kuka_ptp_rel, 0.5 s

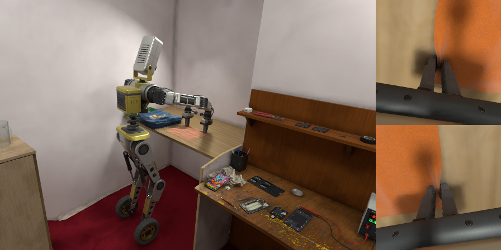R joints 81 23 -106 60 97 -69 -60, 546 -163 838, -3 5 -100, 99 11 -3, 12. L joints 74 11 -93 60 83 -76 -34, 522 49 838, -3 -5 -100, -99 -11 4, 12. Torso joints 443. Base. Camera -729 -1417 1492, 62 72 -32, 77 -63 6

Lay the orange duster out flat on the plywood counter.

R: PTP_REL {A1 0.11, A2 1.32, A3 -0.06, A4 2.55, A5 -0.36, A6 0.16, A7 1.18}
R: GRIP(8.1)
L: PTP_REL {A1 -0.17, A2 1.31, A3 0.03, A4 2.99, A5 -0.40, A6 0.26, A7 1.65}
L: GRIP(8.1)
